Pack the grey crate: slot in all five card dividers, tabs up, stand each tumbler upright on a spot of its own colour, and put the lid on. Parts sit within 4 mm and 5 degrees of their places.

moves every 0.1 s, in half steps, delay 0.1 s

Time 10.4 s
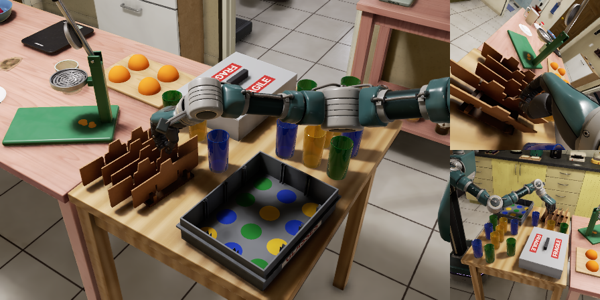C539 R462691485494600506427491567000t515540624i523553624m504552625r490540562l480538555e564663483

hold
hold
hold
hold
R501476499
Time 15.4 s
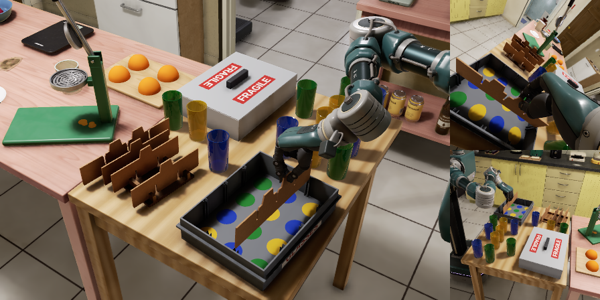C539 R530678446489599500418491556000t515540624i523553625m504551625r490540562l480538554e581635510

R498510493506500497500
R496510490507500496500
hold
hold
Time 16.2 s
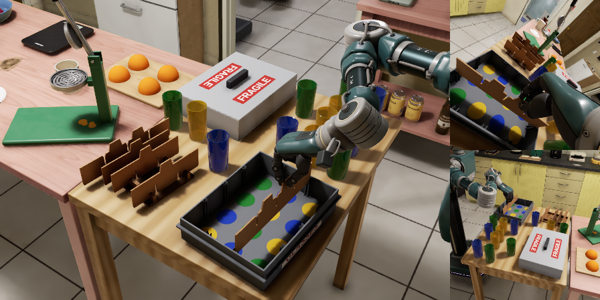C539 R529680445491600504418491556000t515540624i523553625m504551625r490540562l480538554e578636508

R499518496501500499500
R499528496
R500534497
R501536499
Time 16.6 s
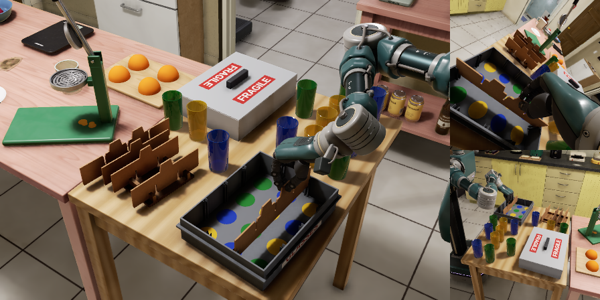C539 R529684445492600504417491556000t515540624i523553625m504551625r490540562l480538554e578638508

R501534499e507512501
R500528497
R500520497
R501510496
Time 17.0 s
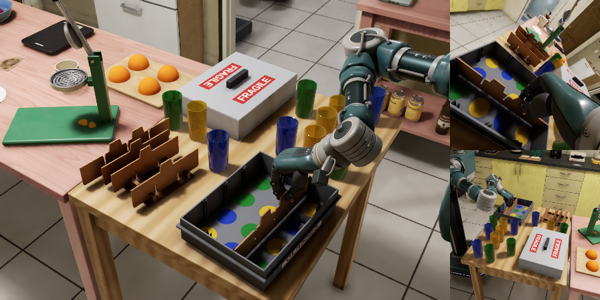C539 R529691445492600504417491556000t515540624i523553625m504551625r490540562l480538554e579641507

hold
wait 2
Rt502515494i499493497m501492496l499500500
R501500499t501500500i500499500m500499500l500500499
Rt500499500i500501500m500501500l501500500
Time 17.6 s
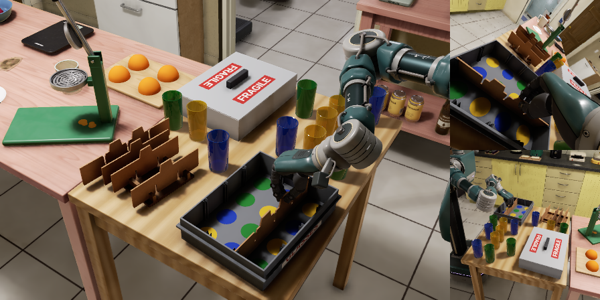C539 R529692445492600504417491556000t515540624i523553625m505552625r490540562l479538554e579642507

R500500497t500499500i500502500m499502500l501500500
Rt500499500i500502500m499502500
Rt500498500i500503500m499503500
Rt500491500i500509500m500510500r500500502l500500501
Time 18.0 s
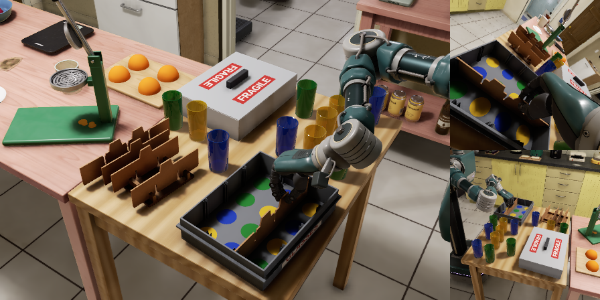C539 R529692445492600504417491556002t515538624i523556625m504554625r490540562l479538554e579642507

R501494499t500487500i500513500m501515500l500501503
R501476499m502513500r500500502l500500503
R499456499i501506500m502507500r500500502
R485450507r500500502l500500502
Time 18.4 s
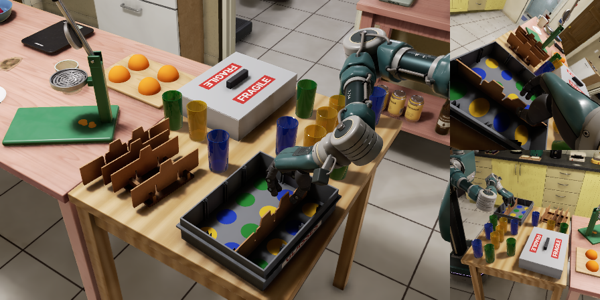C539 R529689445492600504417491556028t515526624i523568625m505568625r490540564l479538557e579641507

R468456519r500500502
R441466538500502500500e510466510
R420476551500504500500l500501501e510472510
R408484558500506500500e506480506
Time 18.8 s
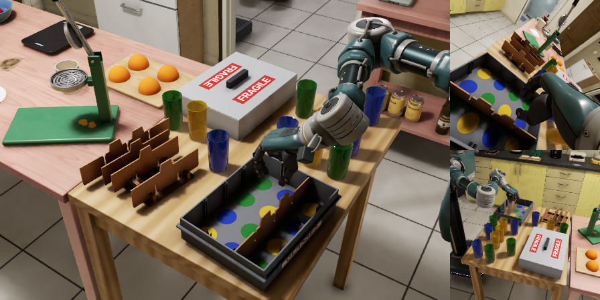C539 R520680451492600504418491557030t515524624i524569625m506569625r490540566l478538559e579635509

R406490560e501488501
R406496560501504501500e493492496
R408500558501504501500e487494493
R408502558501504501500e483498489
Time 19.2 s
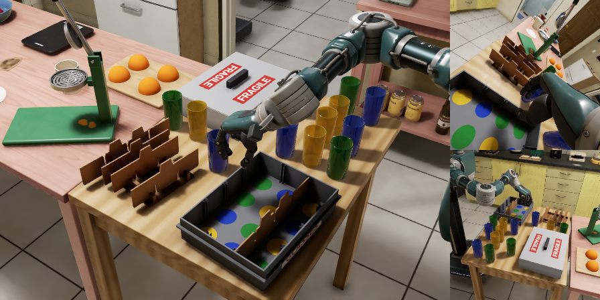C539 R501679464493600505420492559030t515524624i524569625m506569625r490540566l478539559e579631510

R406502560501504501500e474496484
R406504560501504501500
R406506560501504501500
R406506560501504501500
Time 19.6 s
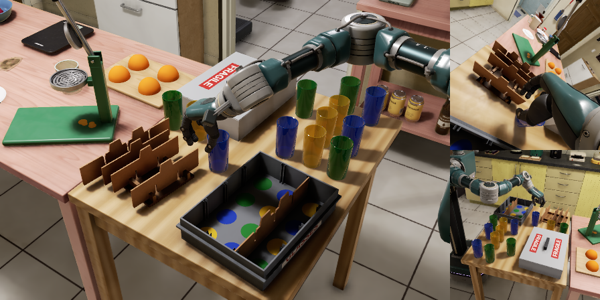C539 R481679477494600505422492562030t515524624i524569625m506569625r490540566l478539559e574631506

R408508558501506501500e453502460
R406508557e447502452
R408506556501504501500e444500443
R415508554501504501500
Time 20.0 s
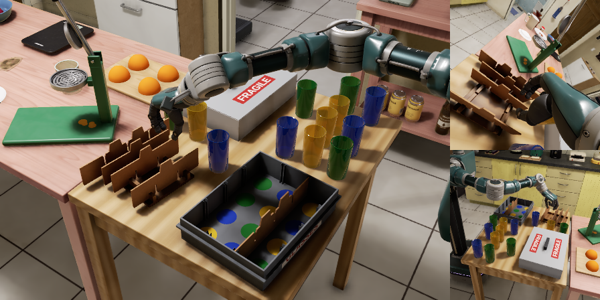C539 R461681490494600505424492564030t515524624i524569625m506569625r490540566l478539559e565631498

R422506550501504501500
R436508538501504501500
R452506526
R465506519
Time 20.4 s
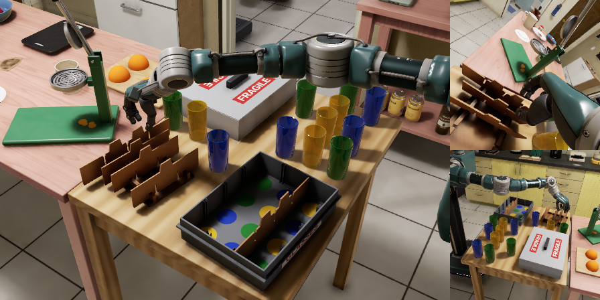C539 R446682501494600505425492566030t515524624i524569625m506569625r490540566l478539559e553631484

R476504513
R490504504
R500500497503502500500
hold
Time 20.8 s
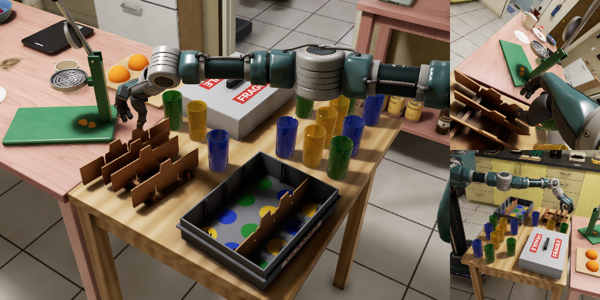C539 R441683504494600506426492566030t515524624i524569625m506569625r490540566l478539559e546631471

R504498496500500500500
hold
hold
R513500498500504500500t500504500i500497500m501495500
